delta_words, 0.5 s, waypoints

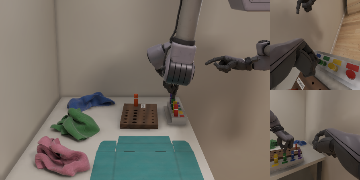R 376 358 1667, -76 63 -16, -56 -53 63, 0, tips 32 78 94, 26 110 122, 5 40 64, -11 38 59, -27 36 54. L 168 439 1568, 1 100 1, -64 1 -77, 0, tips 20 -43 81, 20 -41 122, 5 -44 75, -11 -40 66, -27 -37 59. Base. Camera 533, 0 25 97, 100 0 0

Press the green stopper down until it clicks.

R right 1 near 2 tipaway 0t500500500i500500500m500500500r500500500l500500500 L left 1 up 5 near 4 tipnear 1t500499500i501487505m500500501r500500500l500500500 B500500500
